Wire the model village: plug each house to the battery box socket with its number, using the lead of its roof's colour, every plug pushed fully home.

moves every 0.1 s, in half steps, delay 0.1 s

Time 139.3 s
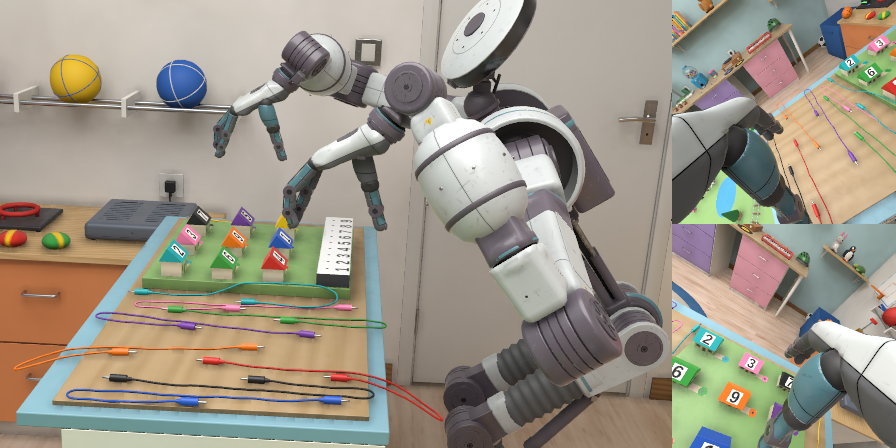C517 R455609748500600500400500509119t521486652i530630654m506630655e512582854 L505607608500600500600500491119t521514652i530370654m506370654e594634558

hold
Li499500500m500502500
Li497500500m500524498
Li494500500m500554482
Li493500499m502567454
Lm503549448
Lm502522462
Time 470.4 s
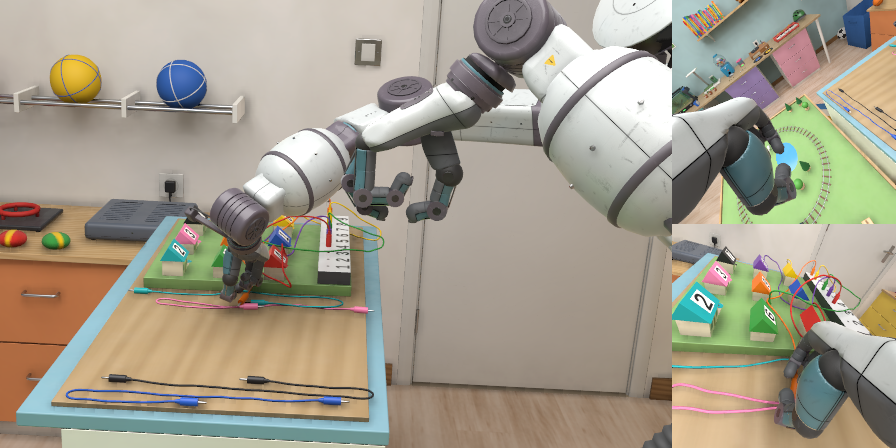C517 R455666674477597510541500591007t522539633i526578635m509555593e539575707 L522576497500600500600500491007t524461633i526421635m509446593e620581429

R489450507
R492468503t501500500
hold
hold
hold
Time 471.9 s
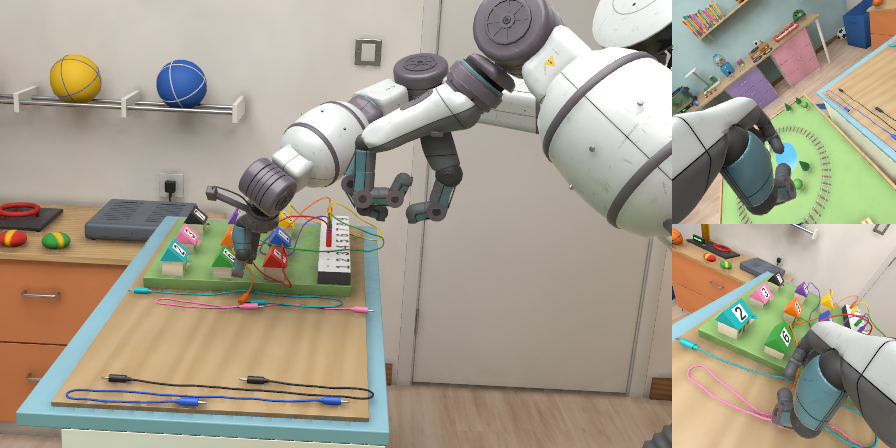C517 R456657677481598499492500600008t524538634i526578635m509555593e548564722 L522576497500600500600500491007t524461633i526421635m509446593e620582429

R509500505500462498500
R507500505498462496500
R507502505500462496500e528488534
R505502507500462496500e527488531
R508502503500462498500
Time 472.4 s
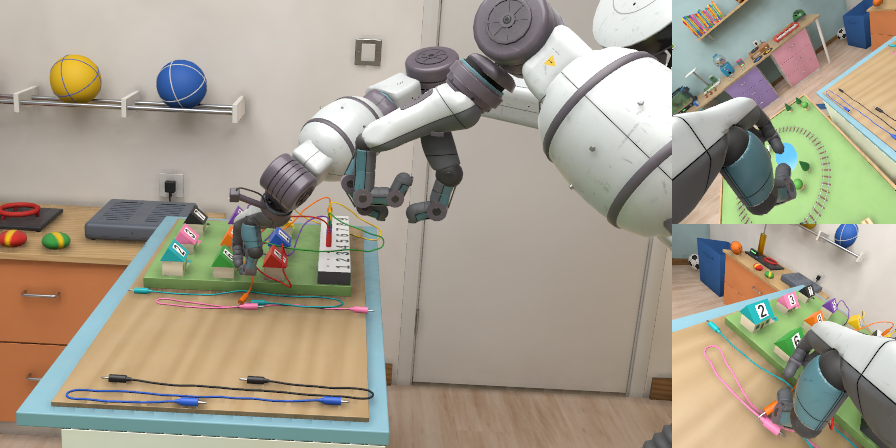C517 R458657678485599494459500591008t524538634i526578635m509555593e555561730 L522576497500600500600500491007t524461633i526421635m509446593e620581429

R507504505500462498500
R505500505500462498500e529488530
R505504507500464496500
R504504502500464498500
R504508502502462498500
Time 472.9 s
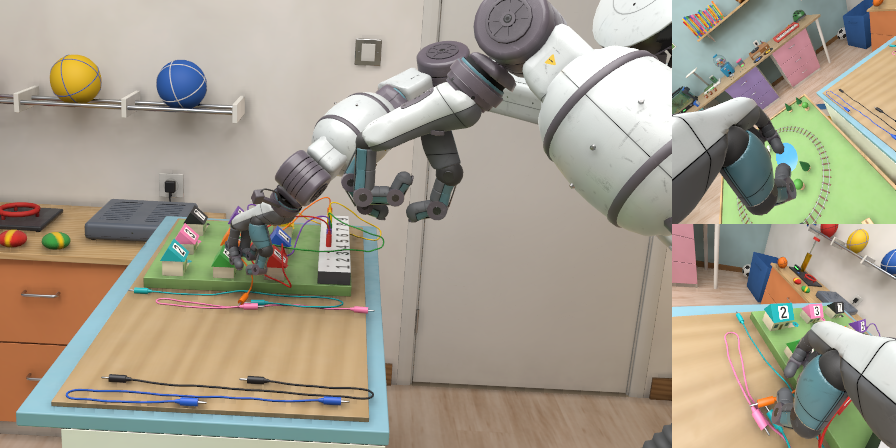C517 R460658679490599491432500573008t524538634i526578635m509555593e562560737 L522576497500600500600500491007t524461633i526421635m509446593e620582429

R504506502502462498500
R505504505502462498500e527496525
R505504505502462498500
R504506504502462498500
R504508502502462498500e522496519
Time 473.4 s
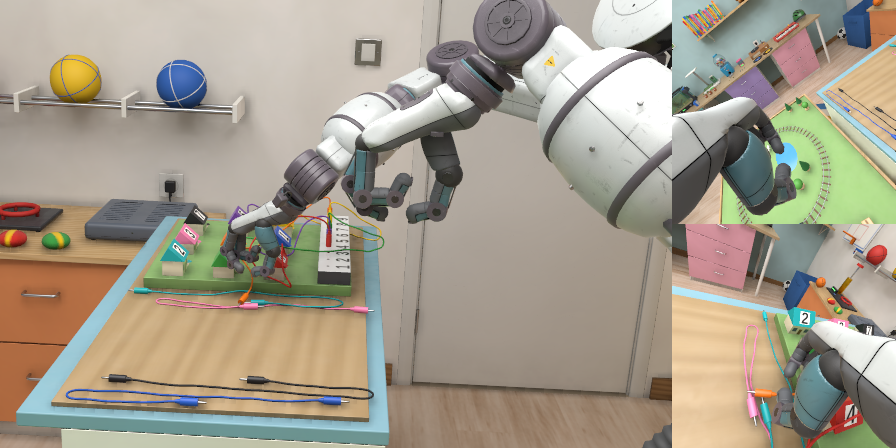C517 R461659679495600492412500547008t524538634i526578635m509555593e567560743 L522576497500600500600500491007t524461633i526421635m509446593e620582429

R504510502500462498500e520492516
R504508502502462500500
R506512503502464500500
R504510502502464500500e518514516
R505514505500472500500e518518516
